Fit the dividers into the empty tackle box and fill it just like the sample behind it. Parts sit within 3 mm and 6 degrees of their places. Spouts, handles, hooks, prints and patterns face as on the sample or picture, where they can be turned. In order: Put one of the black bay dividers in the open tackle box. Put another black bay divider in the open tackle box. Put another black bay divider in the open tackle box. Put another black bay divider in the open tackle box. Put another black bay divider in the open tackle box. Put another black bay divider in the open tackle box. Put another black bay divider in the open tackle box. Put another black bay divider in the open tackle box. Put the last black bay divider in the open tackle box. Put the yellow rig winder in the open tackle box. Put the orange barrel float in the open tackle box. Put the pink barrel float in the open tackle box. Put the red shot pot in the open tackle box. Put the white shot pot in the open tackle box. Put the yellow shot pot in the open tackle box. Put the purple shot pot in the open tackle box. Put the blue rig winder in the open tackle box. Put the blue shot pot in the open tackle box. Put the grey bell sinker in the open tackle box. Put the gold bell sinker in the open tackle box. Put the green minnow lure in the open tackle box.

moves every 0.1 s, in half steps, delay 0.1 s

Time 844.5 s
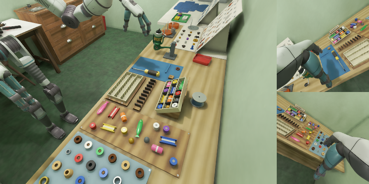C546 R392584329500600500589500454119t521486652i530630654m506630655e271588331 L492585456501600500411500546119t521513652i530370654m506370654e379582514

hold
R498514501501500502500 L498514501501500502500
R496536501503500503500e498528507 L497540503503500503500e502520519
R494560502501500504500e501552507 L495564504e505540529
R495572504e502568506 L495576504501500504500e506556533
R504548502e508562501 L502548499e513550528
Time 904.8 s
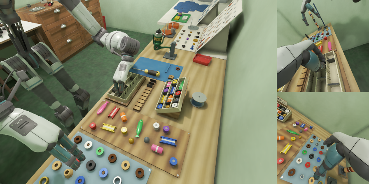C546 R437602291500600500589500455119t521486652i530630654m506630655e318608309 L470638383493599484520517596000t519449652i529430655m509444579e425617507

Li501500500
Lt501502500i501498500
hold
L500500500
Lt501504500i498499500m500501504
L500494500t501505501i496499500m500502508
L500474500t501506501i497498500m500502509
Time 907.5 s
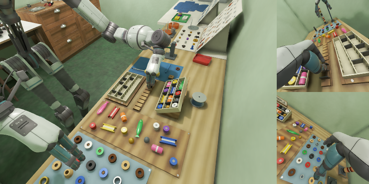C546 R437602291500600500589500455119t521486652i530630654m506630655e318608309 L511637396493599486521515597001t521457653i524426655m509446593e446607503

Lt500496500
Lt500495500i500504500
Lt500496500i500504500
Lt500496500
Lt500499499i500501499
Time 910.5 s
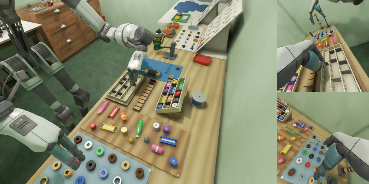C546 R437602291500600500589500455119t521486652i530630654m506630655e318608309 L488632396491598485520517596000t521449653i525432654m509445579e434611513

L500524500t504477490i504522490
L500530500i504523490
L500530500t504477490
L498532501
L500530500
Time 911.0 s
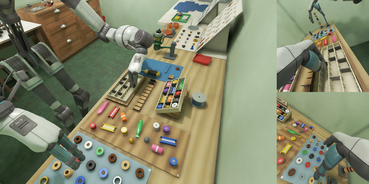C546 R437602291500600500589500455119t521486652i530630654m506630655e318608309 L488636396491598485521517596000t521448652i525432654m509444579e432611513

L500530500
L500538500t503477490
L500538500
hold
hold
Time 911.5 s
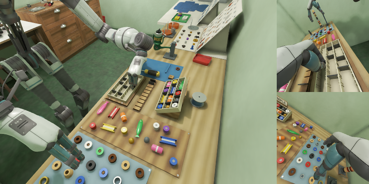C546 R437602291500600500589500455119t521486652i530630654m506630655e318608309 L487640397491598484520517596000t519446651i525431654m509444579e431612513

hold
L502506499
L502490499
L502490499
hold
L500494500
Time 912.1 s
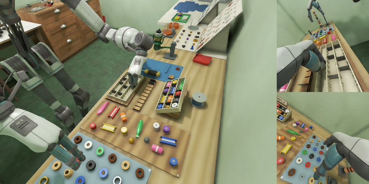C546 R437602291500600500589500455119t521486652i530630654m506630655e318609309 L488639396491598485521517596000t519447651i525431654m509444579e432612513

hold
hold
Lt503486495i502516494
Lt501497499i501504499
Lt500501500i500499500
hold
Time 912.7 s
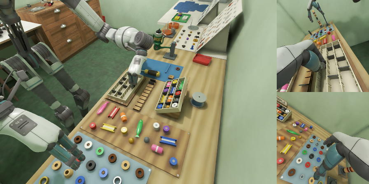C546 R437602291500600500589500455119t521486652i530630654m506630655e318608309 L487638396491598485521517596000t519447652i524430655m509444579e432612513

Li500499500
Lt500500499
Lt500502500i499497500
Lt500503499i499497499
Lt500502500
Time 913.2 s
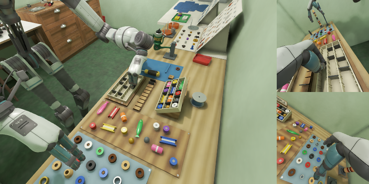C546 R437602291500600500589500455119t521486652i530630654m506630655e318608309 L488638396491598485521517596000t519451651i524427655m509444579e432612513

Lt501504501i500499500m500502504
L500494500t502505502m500501504
L500476500t502505502m500501509e503500498
L510458503m500499506
L533458507t501503500m500500504
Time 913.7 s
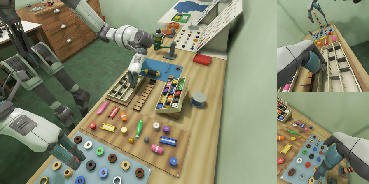C546 R437602291500600500589500455119t521486652i530630654m506630655e318608309 L488635396491598485520517596000t521456653i524426655m509446586e432611513

L561468510502500499500m500500503
L588486515m500500503
L600498518502500499500
L592506517m500500504
L571512513502500499500
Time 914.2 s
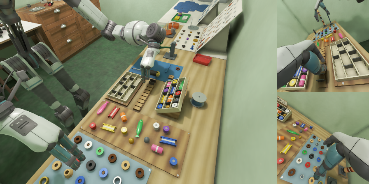C546 R437602291500600500589500455119t521486652i530630654m506630655e318608309 L507630400492599486521516597002t521458653i524426655m509445590e443606510

L539520508
L514528502
L500530500
L500526500
L500514500
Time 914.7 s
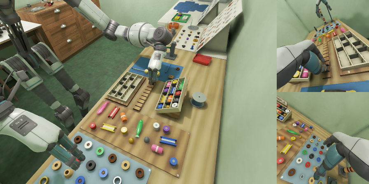C546 R437602291500600500589500455119t521486652i530630654m506630655e318608309 L514636401492599486521515597002t521458653i524426655m509446593e447605507

hold
hold
Lt500502501
Lt499502501
hold
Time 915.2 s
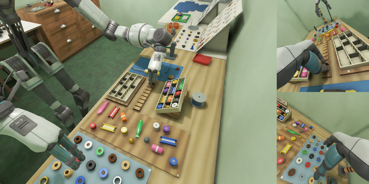C546 R437602291500600500589500455119t521486652i530630654m506630655e318608309 L514637401493599486521515597001t522457653i524426655m509446593e447605507

hold
Lt500497500i500503500
Lt500496500i500504500
Lt500496500
Lt500496500i501504500
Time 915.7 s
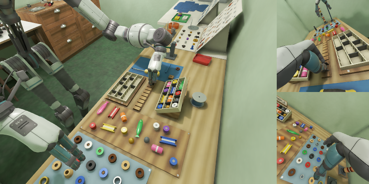C546 R437602291500600500589500455119t521486652i530630654m506630655e318608309 L514637401493599486521515597000t522454653i524429655m509446593e447605507

Lt500496500i501504500
Lt500496500
Lt500499499i500501499
Lt501493497i501507497m500500497
Lt501486495i502514495m500501496
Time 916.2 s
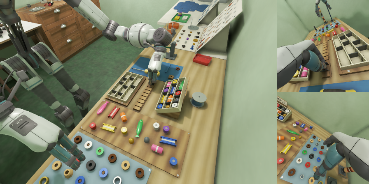C546 R437602291500600500589500455119t521486652i530630654m506630655e318608309 L514637401493599486521515597000t522452653i525431655m509446593e447605507

Lt502484494i503516494
L500484500m500500496
L498462501i502515494m500500496
L488450494m500500496e503498500
L469456486m500500496
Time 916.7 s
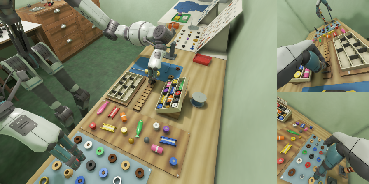C546 R437602291500600500589500455119t521486652i530630654m506630655e318608309 L514630401493599486521515597000t521450652i525433654m509446586e448604507

L437474471
L409486459m500500496
L392498450
L392500450m500500497
L412510460
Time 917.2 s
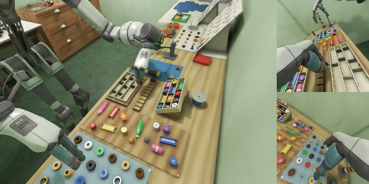C546 R437602291500600500589500455119t521486652i530630654m506630655e318609309 L494627392493599486521515597000t521450652i525433654m509446581e442608507

L441520473m500499498
L472518487
hold
hold
hold
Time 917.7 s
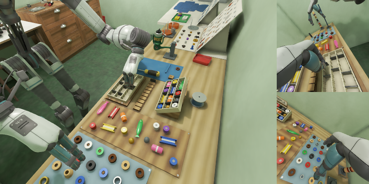C546 R437602291500600500589500455119t521486652i530630654m506630655e318608309 L483630387493599486521515597000t521450652i525433654m509445579e436612507

L500506500496500501500
L498510501493500501500
L498514501
L500510500
hold
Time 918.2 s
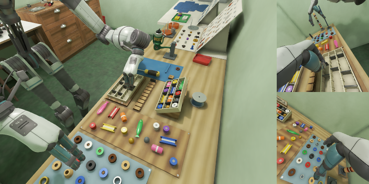C546 R437602291500600500589500455119t521486652i530630654m506630655e318609309 L483632387492598483521518596000t521450652i525433654m509445579e434613508

L500504500
hold
hold
L500514500t503478491i504521491m500499500
L500524500t503476491i504523490e486508496
